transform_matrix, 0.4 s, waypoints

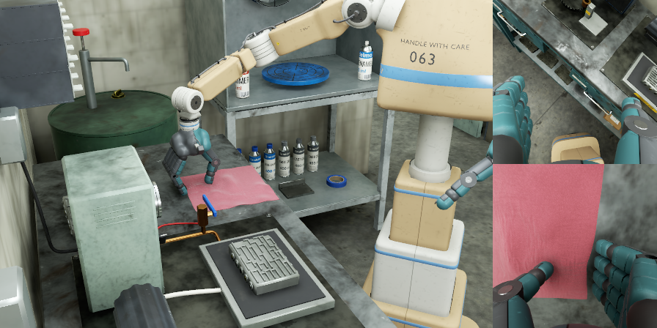R 307 -682 26, 1 1 -100, 71 -70 0, 69, tips 0 -51 180, 43 44 183, 14 44 183, -14 44 183, -43 44 183. L 595 176 248, 53 -21 -82, -6 -98 21, 156, tips 0 97 180, 43 -93 183, 14 -93 183, -14 -93 183, -43 -93 183. Camera 1656 127 837, -82 -38 -44, -41 91 -2
right matrix: 0.702 0.713 0.007 0.307 0.713 -0.702 0.006 -0.682 0.009 0.001 -1.000 0.026; gripper: 0.069; thumb: 0.000 -0.051 0.180; index: 0.043 0.044 0.183; middle: 0.014 0.044 0.183; ring: -0.014 0.044 0.183; little: -0.043 0.044 0.183
left matrix: 0.844 -0.060 0.532 0.595 0.061 -0.976 -0.207 0.176 0.532 0.208 -0.821 0.248; gripper: 0.156; thumb: 0.000 0.097 0.180; index: 0.043 -0.093 0.183; middle: 0.014 -0.093 0.183; ring: -0.014 -0.093 0.183; little: -0.043 -0.093 0.183

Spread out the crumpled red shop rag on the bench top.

right matrix: 0.703 0.711 0.016 0.307 0.712 -0.703 0.000 -0.683 0.011 0.011 -1.000 0.022; gripper: 0.054; thumb: 0.000 -0.042 0.180; index: 0.043 0.043 0.183; middle: 0.014 0.043 0.183; ring: -0.014 0.043 0.183; little: -0.043 0.043 0.183
left matrix: 0.844 -0.060 0.533 0.595 0.061 -0.976 -0.207 0.176 0.532 0.207 -0.821 0.248
